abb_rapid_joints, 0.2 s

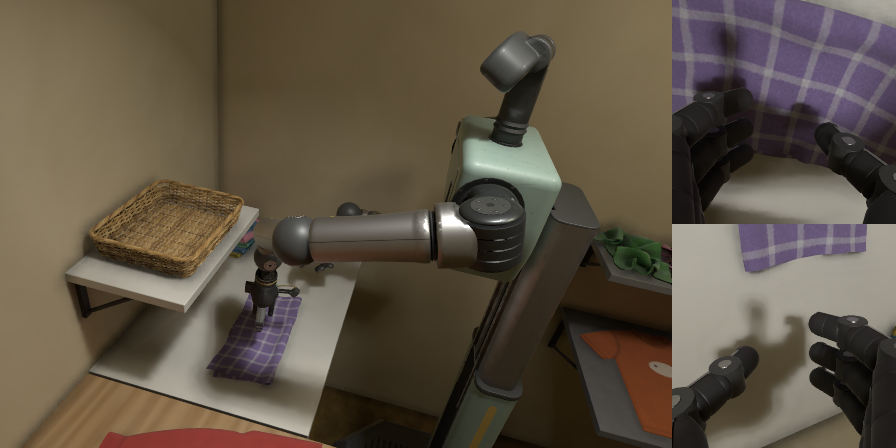R joints -15 1 -1 116 -6 -77 5, 467 -224 923, 41 1 -91, 91 4 41, 36, tips 0 -28 145, 23 26 146, 0 26 147, -23 26 147. L joints 75 6 -116 67 -56 -6 75, 544 26 880, 5 -3 -100, -21 98 -4, 44, tips 0 32 145, 23 -30 146, 0 -30 147, -23 -30 147. Torso joints 926. Base. Camera 237 934 1833, 12 -84 -53, -97 -22 13
T_ROB_R: MoveAbsJ [-14.7,1.3,-0.8,116.1,-6.2,-77.2,5.0], vmax, fine, tool0;
T_ROB_R: g_MoveTo 35.9;
T_ROB_R: Set_thumb [0.0,-27.6,145.0];
T_ROB_R: Set_index [23.0,26.0,146.5];
T_ROB_R: Set_middle [0.0,26.0,146.7];
T_ROB_R: Set_ring [-23.0,25.9,147.0];
T_ROB_L: MoveAbsJ [74.9,6.0,-115.7,66.8,-56.5,-5.8,75.3], vmax, fine, tool0;
T_ROB_L: g_MoveTo 43.6;
T_ROB_L: Set_thumb [0.0,31.5,144.9];
T_ROB_L: Set_index [23.0,-30.1,146.4];
T_ROB_L: Set_middle [0.0,-29.8,146.7];
T_ROB_L: Set_ring [-23.0,-29.7,147.0];
Set_torso [926.0];
Set_base [0.0,0.0,0.0];

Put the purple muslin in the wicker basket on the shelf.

T_ROB_R: MoveAbsJ [-14.7,1.3,-0.7,116.1,-6.3,-77.2,5.0], vmax, fine, tool0;
T_ROB_R: g_MoveTo 36.5;
T_ROB_R: Set_thumb [0.0,-28.2,145.4];
T_ROB_R: Set_index [23.0,25.6,146.2];
T_ROB_R: Set_middle [0.0,26.2,146.7];
T_ROB_R: Set_ring [-23.0,26.3,147.0];
T_ROB_L: MoveAbsJ [74.9,1.8,-117.6,61.7,-57.2,-1.6,67.8], vmax, fine, tool0;
T_ROB_L: g_MoveTo 43.7;
T_ROB_L: Set_thumb [0.0,31.7,144.8];
T_ROB_L: Set_index [23.0,-30.2,146.3];
T_ROB_L: Set_middle [0.0,-29.9,146.6];
T_ROB_L: Set_ring [-23.0,-29.8,147.0];
